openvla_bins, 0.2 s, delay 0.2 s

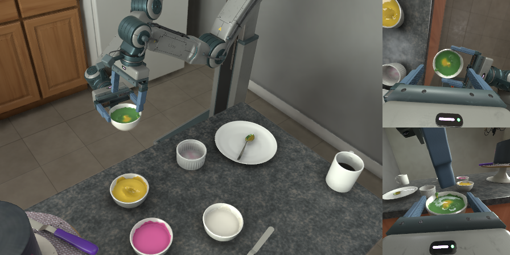R -208 -49 1132, 56 59 -58, -82 33 -46, 101. L -193 -89 1088, -20 80 57, -70 -52 48, 110. Camera 815, 7 -74 -67

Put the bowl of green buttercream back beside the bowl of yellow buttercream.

128 128 128 128 128 128 213 128 128 128 128 128 128 254
